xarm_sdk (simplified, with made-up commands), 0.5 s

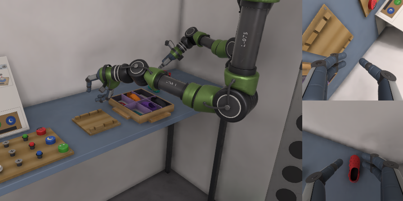R 639 -427 82, 68 -11 -72, 5 -98 20, 45, tips 0 -32 146, 12 30 146, -12 31 146. L 619 195 131, 67 -3 -74, 71 31 63, 30, tips 0 24 145, 12 -23 147, -12 -23 147. Base. Camera -73 990 594, 44 -79 -42, -87 -50 4
right.set_servo_cartesian([638.8, -426.6, 82.1, 164.8, -41.7, 13.0])
right.set_gripper_position(306)
right.move_thumb(0.0, -32.0, 145.8)
right.move_index(11.5, 30.3, 146.4)
right.move_middle(-11.5, 30.5, 146.3)
left.set_servo_cartesian([618.9, 195.2, 131.3, 139.9, 13.2, 102.9])
left.set_gripper_position(201)
left.move_thumb(0.0, 24.2, 145.1)
left.move_index(11.5, -22.7, 146.8)
left.move_middle(-11.5, -22.8, 146.7)
base.move(0.0, 0.0, 0.0)

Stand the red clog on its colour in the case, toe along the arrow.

right.set_servo_cartesian([640.2, -438.7, 67.0, 164.6, -41.5, 13.2])
right.move_thumb(0.0, -31.8, 145.7)
right.move_index(11.5, 29.8, 146.3)
right.move_middle(-11.5, 30.6, 146.2)
left.set_servo_cartesian([618.8, 195.5, 131.3, 139.8, 13.2, 102.9])
left.set_gripper_position(198)
left.move_index(11.5, -22.8, 146.7)
left.move_middle(-11.5, -22.9, 146.7)
base.move(0.1, 0.1, 0.0)
